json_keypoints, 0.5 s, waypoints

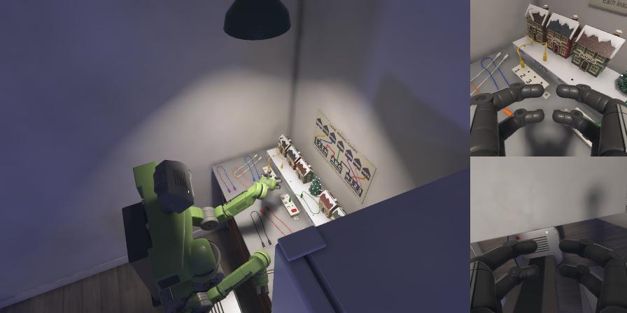R 308 -177 49, 0 0 -100, -18 -98 0, 25, tips 18 -21 131, 18 20 130, -18 21 130, -18 -21 130. L 605 305 174, 60 58 -55, 69 -72 0, 13, tips 18 16 128, 18 -13 127, -18 -13 128, -18 13 127. Base. Camera 81 -713 1532, 20 67 -71, 93 -35 -7
{"right": {"points": [307.9, -177.5, 169.4, 312.1, -155.1, 49.5, 304.1, -199.2, 49.4], "thumb": [18.3, -20.5, 130.8], "index": [18.4, 20.3, 130.0], "middle": [-18.4, 20.7, 130.4], "ring": [-18.4, -20.8, 130.1]}, "left": {"points": [532.6, 235.7, 239.4, 616.5, 293.4, 173.8, 593.5, 317.4, 173.9], "thumb": [18.2, 16.0, 128.5], "index": [18.4, -13.3, 127.2], "middle": [-18.4, -12.6, 127.7], "ring": [-18.4, 13.1, 127.5]}, "base": [0.0, 0.0, 0.000]}

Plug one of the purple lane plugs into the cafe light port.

{"right": {"points": [308.0, -177.1, 169.5, 312.2, -154.8, 49.5, 304.1, -198.9, 49.4], "index": [18.4, 20.3, 130.1], "ring": [-18.4, -21.1, 129.9]}, "left": {"points": [520.6, 334.4, 245.0, 551.1, 367.6, 132.2, 517.5, 385.5, 134.9], "thumb": [18.2, 17.0, 130.5], "index": [18.4, -17.3, 130.2], "middle": [-18.4, -16.6, 130.7], "ring": [-18.4, 17.1, 130.4]}}
